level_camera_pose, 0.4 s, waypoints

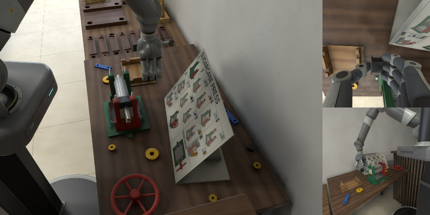R -46 722 888, 1 100 1, 20 1 -98, 28, tips 0 -25 175, 30 23 177, 0 26 178, -30 24 178. Base. Camera 845, 0 73 69, 100 0 0
R489680472501600501520501402028t500500500i500500500m500500500r500500500 B500500500

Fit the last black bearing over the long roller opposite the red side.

R482657465500600500523500403013t500511497i500496499m500491497r500494498
